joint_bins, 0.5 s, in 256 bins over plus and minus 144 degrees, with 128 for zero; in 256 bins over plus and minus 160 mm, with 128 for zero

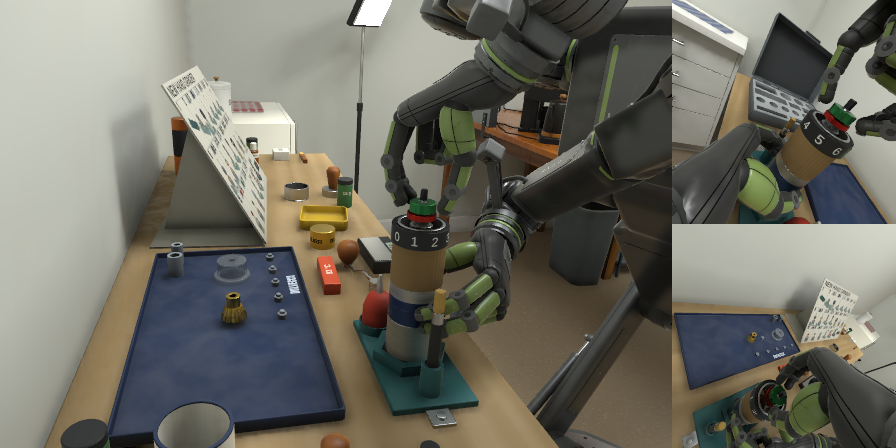R joints 105 -10 -99 58 82 -116 134, 521 24 195, 1 -1 -100, 30 -95 1, 31, tips 15 24 124, 23 70 125, 6 70 125, -10 40 66, -21 39 60. L joints 91 0 -127 103 32 -109 -144, 519 25 73, 89 -23 -38, -25 -97 1, 47, tips 15 -15 124, 24 -77 125, 7 -78 125, -10 -42 56, -22 -42 51. Torso joints 360. Base. Camera 859 405 350, -49 -80 -35, -86 51 3

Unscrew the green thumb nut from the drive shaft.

128 128 128 128 128 128 128 50 128 133 128 128 122 128 128 122 128 128 128 128 128 128 128 128 128 128 128 128 128 128 86 128 128 128 128 128 128 129 128 129 128 128 128 128 128 128 128 128 128 128
